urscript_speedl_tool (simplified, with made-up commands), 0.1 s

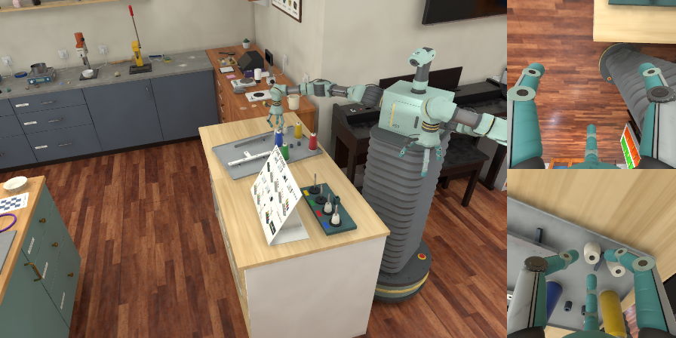R 88 1158 2160, -4 100 3, 96 3 28, 45, tips 0 -30 146, 27 15 147, -26 15 146. L 630 854 1224, 0 100 0, -72 0 70, 142, tips 0 82 147, 71 -41 147, -71 -41 147. Base. Camera 1232, -3 57 82, 100 5 0

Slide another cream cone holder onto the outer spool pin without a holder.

right: speedl(in_tool([-0.008, 0.002, 0.000, 0.00, 0.00, 0.00]), a=5)
right: rq_move(175)
right: set_thumb([0.000, 0.000, 0.000])
right: set_index([0.000, 0.000, 0.000])
right: set_middle([0.000, 0.000, 0.000])
left: speedl(in_tool([0.000, 0.000, 0.000, 0.00, 0.00, 0.00]), a=5)
left: rq_move(0)
left: set_thumb([0.000, 0.000, 0.000])
left: set_index([0.000, 0.000, 0.000])
left: set_middle([0.000, 0.000, 0.000])
set_base([0.000, 0.000, 0.00])
